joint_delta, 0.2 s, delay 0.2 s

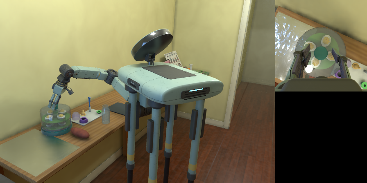R joints -7 110 -72 99 -87 91 -126, 512 489 181, 24 33 -91, 82 -57 1, 66. Torso joints 616. Base. Camera -940 686 755, 83 -46 -33, -48 -88 3

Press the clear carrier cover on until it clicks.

R477558542410549551454500 B500500500
